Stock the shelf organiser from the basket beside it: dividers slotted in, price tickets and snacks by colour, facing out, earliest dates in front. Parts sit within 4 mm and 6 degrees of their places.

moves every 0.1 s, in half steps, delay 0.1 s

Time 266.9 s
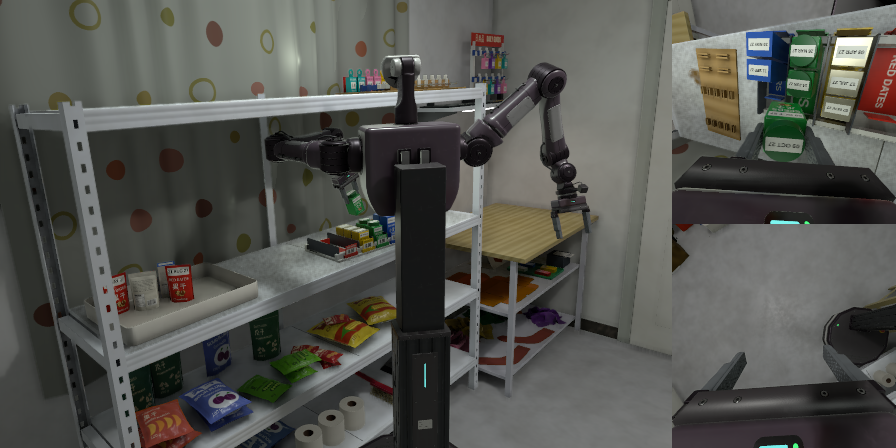C515 R699628666512595472405503469110e662496655 L509610770526594523429535439053e442544697

L490498494
R496498498
hold
hold
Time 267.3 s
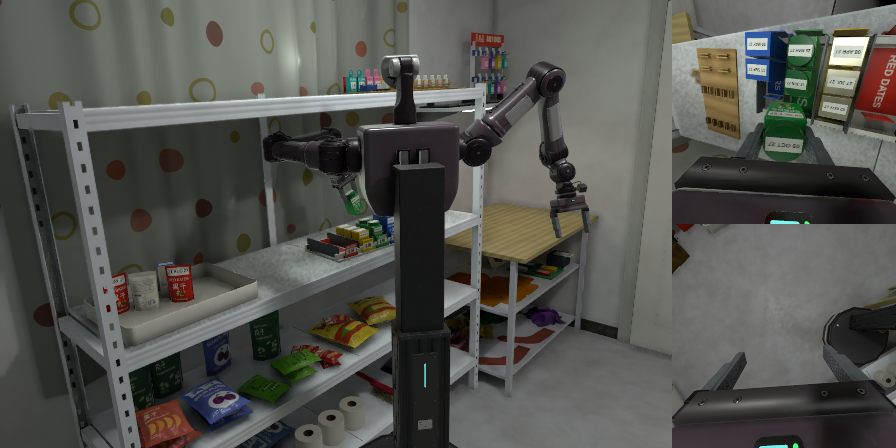C515 R697627666513595473405504469110e662496655 L507609769527593524430536439053e442544696

hold
hold
hold
hold
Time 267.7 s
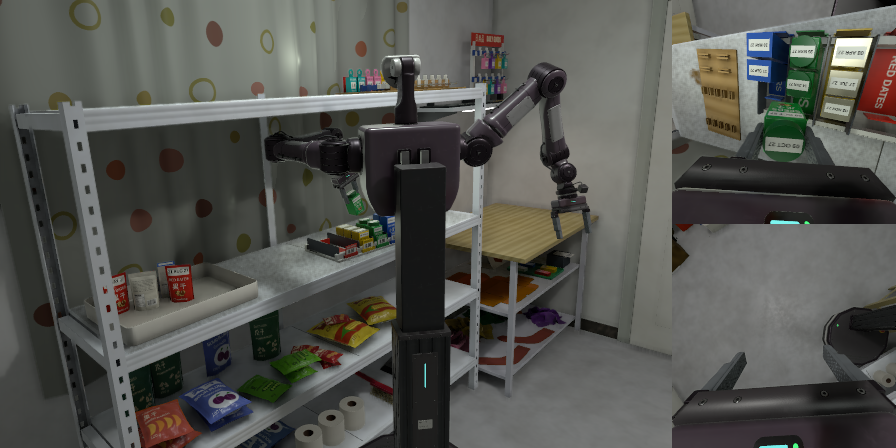C515 R698628666512595473405503469110e662496655 L509610770527593523429536439053e442544697

L495498496
L494498497
hold
hold
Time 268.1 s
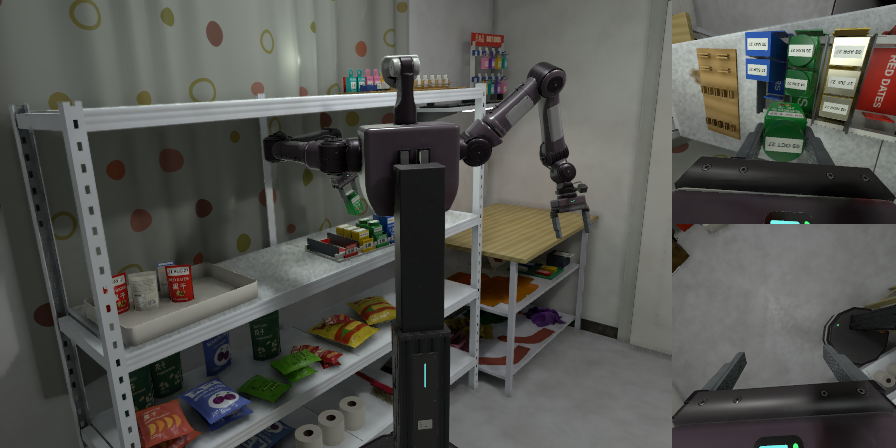C515 R698627666513595473405504469110e662496655 L508609770527593524429536439053e442544696

hold
hold
L497510495498500504500
L499526494495500507500
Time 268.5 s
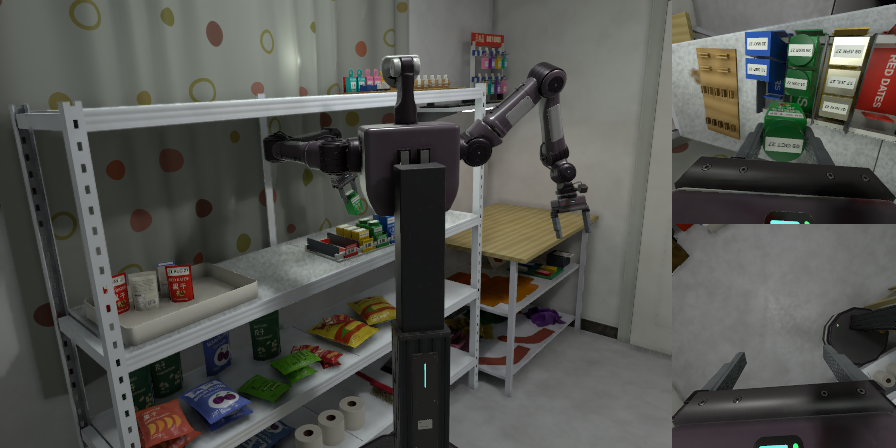C515 R698627666513595473405504469110e662496655 L507610770527594523429535439053e442544696

L502544496491500512500e532490528
L503558501487500517500e552488542
L505564504483500519500e565488548
L506568503483500519500e571492547
